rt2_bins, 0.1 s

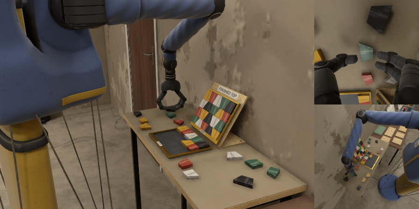R 723 101 47, -1 0 -100, 89 -46 0, 45, tips 0 -34 159, 15 33 160, -15 33 160. Base. Camera -412 -1162 669, 60 73 -33, 76 -64 -4

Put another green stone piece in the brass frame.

0 128 128 127 128 128 128 180 128 128 128 128 128 128 128 128 128 128 128 128
